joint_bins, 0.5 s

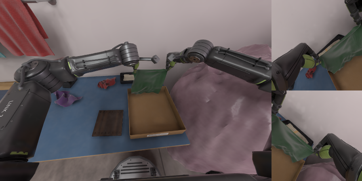R joints 99 57 -90 106 60 -58 46, 581 -228 1034, 26 1 -97, 95 20 25, 0, tips 12 41 125, 17 50 125, 6 45 63, -10 43 56, -22 42 51. L joints 95 16 -84 96 45 -83 73, 569 -23 1033, 26 1 -97, -96 12 -25, 0, tips 18 -39 125, 17 -51 126, 6 -45 63, -10 -43 56, -22 -42 51. Torso joints 374. Base. Head -3 46. Camera 104 -6 1344, 69 -3 -72, -5 -100 0

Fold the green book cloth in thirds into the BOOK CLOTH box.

126 140 129 150 121 123 138 0 128 128 128 128 128 128 128 128 128 128 128 128 128 128 128 126 131 128 148 125 116 140 0 128 128 128 128 128 128 128 128 128 128 128 128 128 128 128 128 128 128 128 128 128
